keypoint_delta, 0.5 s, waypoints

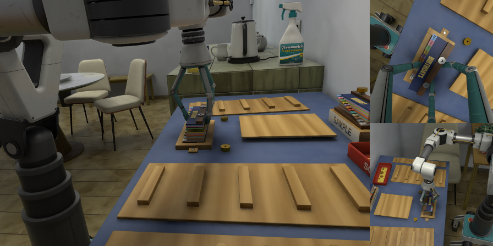R 27 227 710, 3 100 2, 99 -3 -16, 56, tips 0 -37 199, 28 18 199, -28 18 199. Camera 1084, -3 32 95, 100 8 0

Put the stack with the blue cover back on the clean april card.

R499502500515499499486500503t500504499i498498500m502498499
